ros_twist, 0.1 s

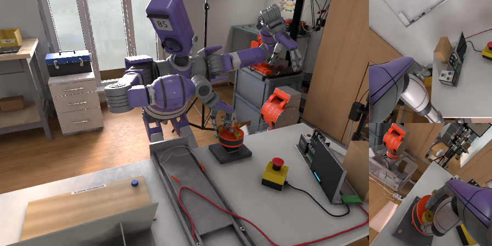R 424 45 136, 1 -1 -100, 5 100 -1, 29, tips 15 24 124, 24 69 126, 7 69 125, -10 40 66. L 379 372 335, 0 0 -100, -94 -34 0, 96, tips 15 12 123, 21 -106 124, 4 -106 125, -13 -107 122. Base. Camera 1212 -469 688, -79 35 -50, 41 91 -1

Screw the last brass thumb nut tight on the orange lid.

right_twist: {linear: {x: 0.000, y: 0.000, z: 0.000}, angular: {x: 0.01, y: 0.04, z: 1.86}}
right_gripper: {position: 0.028}
right_thumb: {thumb_x: 0.008, thumb_y: 0.024, thumb_z: 0.000}
right_index: {index_x: 0.000, index_y: -0.017, index_z: 0.000}
right_middle: {middle_x: 0.000, middle_y: -0.020, middle_z: 0.000}
right_ring: {ring_x: 0.000, ring_y: 0.000, ring_z: 0.000}
left_twist: {linear: {x: 0.000, y: 0.000, z: 0.000}, angular: {x: 0.00, y: 0.00, z: 0.00}}
left_gripper: {position: 0.096}
left_thumb: {thumb_x: 0.000, thumb_y: 0.000, thumb_z: 0.000}
left_index: {index_x: 0.000, index_y: 0.000, index_z: 0.000}
left_middle: {middle_x: 0.000, middle_y: 0.000, middle_z: 0.000}
left_ring: {ring_x: 0.000, ring_y: 0.000, ring_z: 0.000}
cmd_vel: {linear: {x: 0.000, y: 0.000}, angular: {z: 0.00}}
